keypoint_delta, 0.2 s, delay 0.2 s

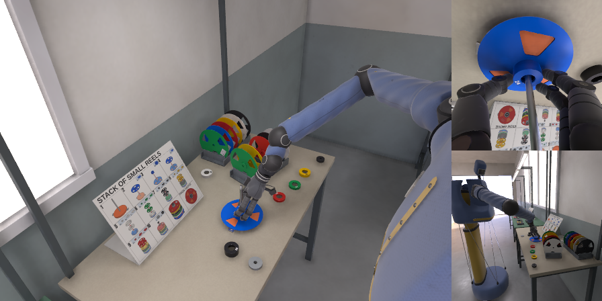R 18 998 971, -47 88 -6, -9 -11 -99, 47, tips 0 -36 176, 15 38 178, -15 30 177. Base. Camera 1040, -3 58 81, 100 4 0

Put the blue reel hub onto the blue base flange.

R501498500501501516498498484t500493500i500504500m500513500 B500500500
